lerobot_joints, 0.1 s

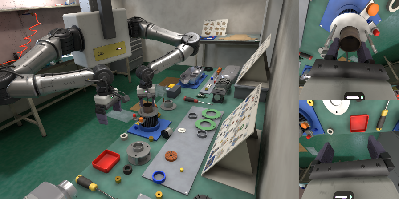R joints 69 59 -83 126 75 -88 45, 401 -250 233, 0 0 -100, 38 -92 0, 94. L joints 77 19 -110 120 66 -76 61, 331 22 144, 0 0 -100, -70 -71 0, 51. Torso joints 452. Base. Camera 1029 -589 637, -66 60 -45, 70 71 -8
{"right_j1.pos": 69.4, "right_j2.pos": 58.7, "right_j3.pos": -83.1, "right_j4.pos": 126.5, "right_j5.pos": 75.2, "right_j6.pos": -87.7, "right_j7.pos": 44.9, "right_grip.pos": 100, "left_j1.pos": 76.7, "left_j2.pos": 19.2, "left_j3.pos": -110.1, "left_j4.pos": 120.3, "left_j5.pos": 66.3, "left_j6.pos": -76.0, "left_j7.pos": 61.5, "left_grip.pos": 55, "t1.pos": 451.8, "forward.pos": 0.0, "left.pos": 0.0, "turn_left.pos": 0.0}

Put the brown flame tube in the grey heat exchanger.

{"right_j1.pos": 69.4, "right_j2.pos": 58.7, "right_j3.pos": -83.1, "right_j4.pos": 126.4, "right_j5.pos": 75.2, "right_j6.pos": -87.7, "right_j7.pos": 44.9, "right_grip.pos": 100, "left_j1.pos": 76.2, "left_j2.pos": 19.2, "left_j3.pos": -110.5, "left_j4.pos": 119.9, "left_j5.pos": 65.5, "left_j6.pos": -75.6, "left_j7.pos": 61.4, "left_grip.pos": 44, "t1.pos": 451.8, "forward.pos": 0.0, "left.pos": 0.1, "turn_left.pos": 0.0}
